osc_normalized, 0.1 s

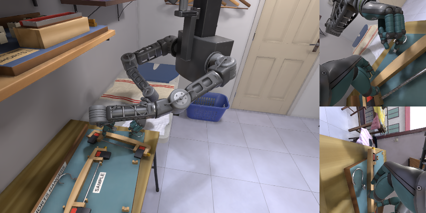R 535 130 860, 67 -23 -71, 31 95 -2, 11, tips 15 29 124, 15 65 125, 7 44 74, -10 40 66. L 645 76 859, 21 -22 -95, 73 68 0, 36, tips 15 -21 124, 21 -73 125, 4 -73 125, -13 -73 122. Base. Camera 796 801 1500, -45 -69 -56, -85 52 4

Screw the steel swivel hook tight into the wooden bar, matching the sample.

[0.000, 0.000, -0.007, 0.000, 0.000, 0.000, 0.79, 0.000, 0.000, 0.000, 0.000, 0.000, 0.000, 0.000, 0.000, 0.000, 0.000, 0.000, 0.000, 0.000, 0.000, -0.004, 0.000, 0.000, 0.000, 0.24, 0.000, 0.000, 0.000, 0.000, 0.000, 0.000, 0.000, 0.000, 0.000, 0.000, 0.000, 0.000, 0.000, 0.000, 0.000]
